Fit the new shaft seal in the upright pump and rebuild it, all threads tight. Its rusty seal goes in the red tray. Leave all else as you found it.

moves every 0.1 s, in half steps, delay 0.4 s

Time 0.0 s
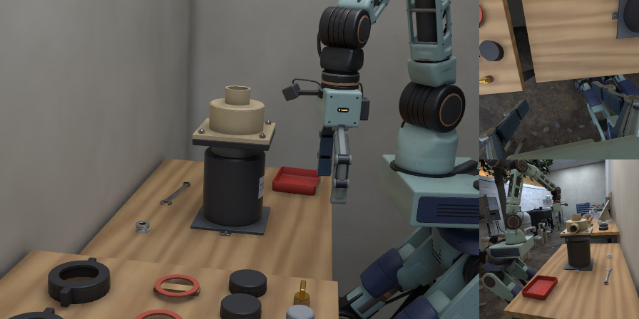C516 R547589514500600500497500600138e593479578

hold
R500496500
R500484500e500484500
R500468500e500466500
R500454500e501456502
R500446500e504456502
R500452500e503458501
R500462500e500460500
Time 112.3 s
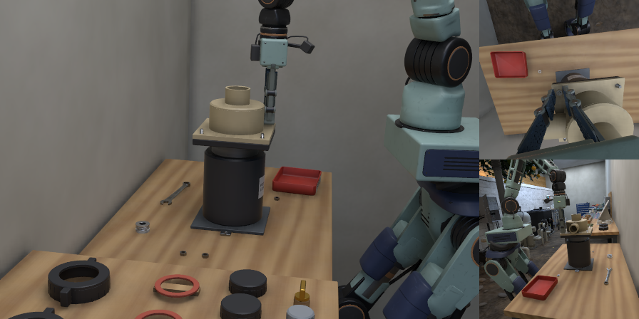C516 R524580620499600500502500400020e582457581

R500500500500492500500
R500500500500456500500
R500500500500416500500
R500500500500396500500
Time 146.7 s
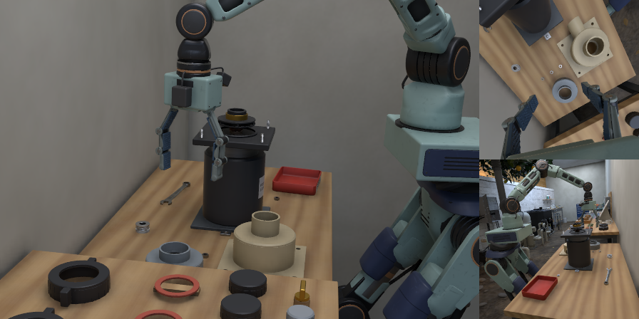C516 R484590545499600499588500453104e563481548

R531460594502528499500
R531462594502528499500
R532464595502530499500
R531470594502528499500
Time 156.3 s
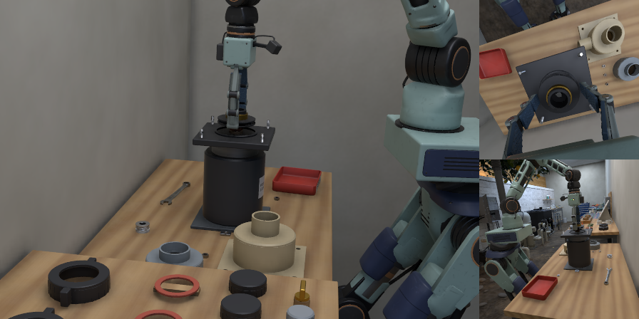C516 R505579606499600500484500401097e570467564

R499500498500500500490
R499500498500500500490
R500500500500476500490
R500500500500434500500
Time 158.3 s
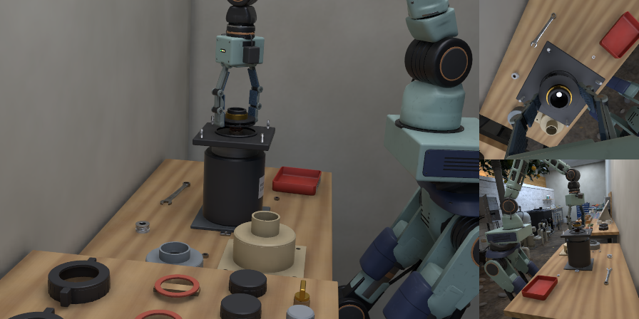C516 R504579606499600500570501571086e574459584

R502502499502394499500
R502502499502392499500
R502502499502394499500
R502502499502396499500
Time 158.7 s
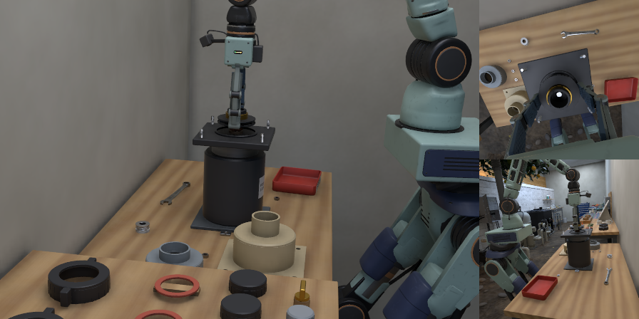C516 R504579606499600500499500600086e575459589

R502502499503394501500
R502502499501394502500
R502502499501394502500e502498508
R502502499501392502500
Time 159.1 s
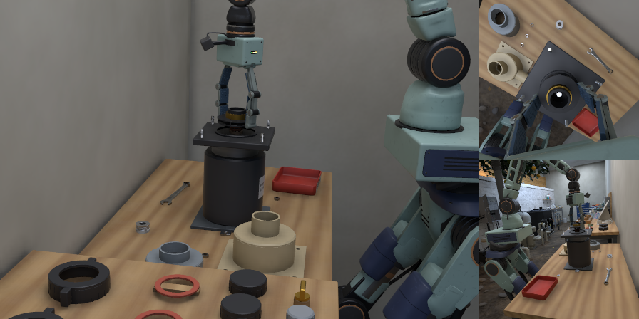C516 R504579606500600499427500568086e576458593

R502502499501392502500
R502502499500394500500
R500502500500418500511
R500502500500460500500
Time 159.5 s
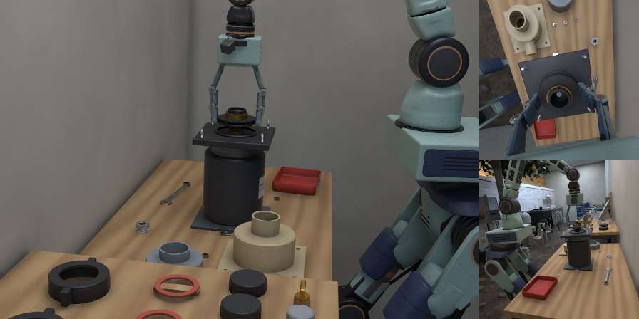C516 R504579606500600500400500496086e576458596

hold
hold
R500500500498524501500
R500500500498566501500
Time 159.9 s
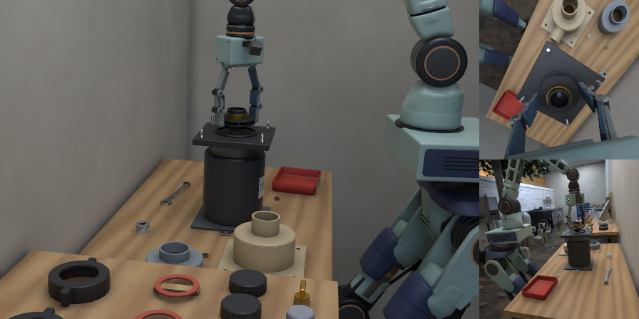C516 R505579606500600500424500435092e576458599

R500500500500598500500
R499500498500604500500
R500500500500606500500
R500500500500608500500
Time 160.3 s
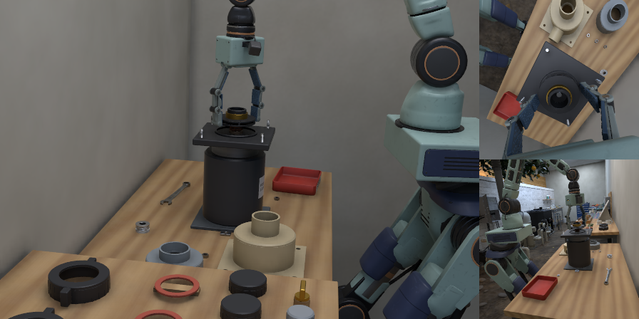C516 R505579606499600499416499445097e576458599

R500500500500604500500
R500500500500606500500
R500500500500606500500
R500500500500606500500
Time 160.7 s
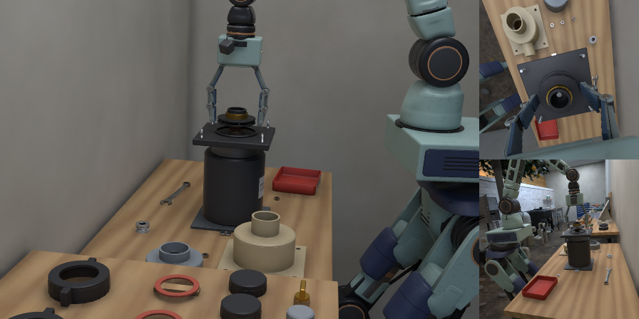C516 R504579605499600500402499520097e576458596

R500500500500606500500e497502476
R500500500500606500500
R499500498498606501500
R500500500498604501500
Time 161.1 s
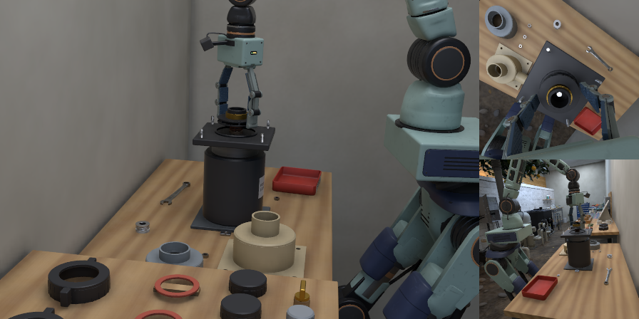C516 R504579606499600500446499584097e576458593

R501500502500604500500
R500500500500606500500
R500500500500604500500
R500500500500604500500
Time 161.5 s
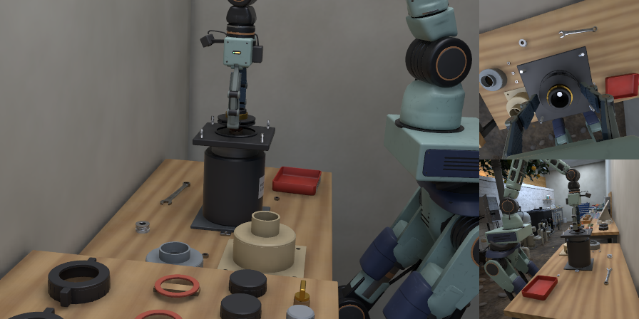C516 R504579605499600500523500597097e575459588

R500500500500604500500
R500500500500604500500e497508472
R500500500498606501500
R499500498500606500500
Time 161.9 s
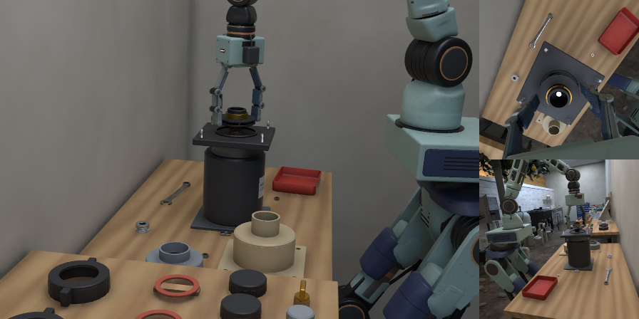C516 R505579606499600500586500551097e574459584

R500500500500606500500
R500500500500606500500
R501500502500606500500
R500500500500606500500
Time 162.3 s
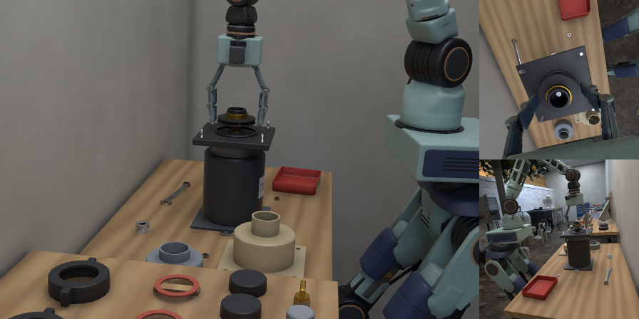C516 R505579605499600500597501475097e574461579

R499500498500606500500e490518457
R500500500500606500500
R500500500500582500500
R500500500500536500500
